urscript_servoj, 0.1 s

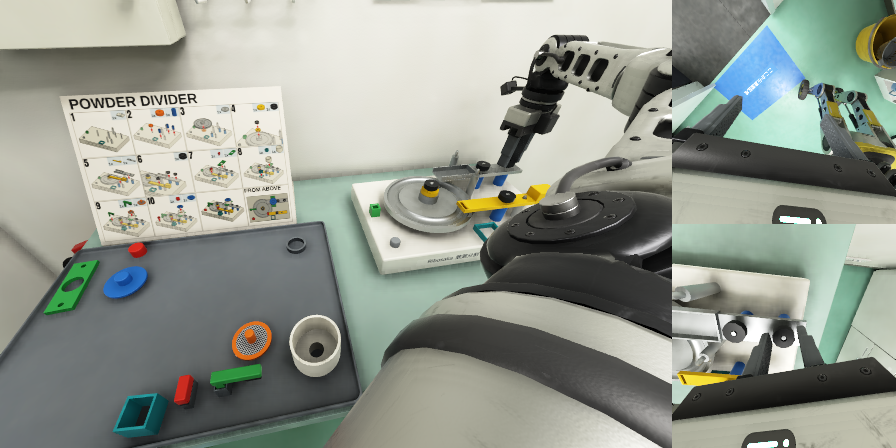R joints 49 103 -60 48 -77 88 146, 181 -756 120, 0 0 -100, -31 -95 0, 36. L joints 73 117 -53 128 -71 102 -165, 215 440 198, 0 0 -100, 0 -100 0, 110. Torso joints 441. Base. Head -47 42. Camera 97 -61 421, 51 -55 -67, -73 -68 0
servoj([0.8594, 1.7946, -1.0512, 0.8453, -1.3389, 1.5345, 2.5442]) # right
rq_move(172) # right
servoj([1.2674, 2.0385, -0.9299, 2.2258, -1.2353, 1.7730, -2.8761]) # left
rq_move(0) # left
set_torso([0.441])
set_base([0.000, 0.000, 0.0000])
set_head([-0.8227, 0.7320])

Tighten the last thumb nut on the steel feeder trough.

servoj([0.8569, 1.7924, -1.0517, 0.8424, -1.3376, 1.5340, 2.0892]) # right
set_base([0.000, 0.000, 0.0003])
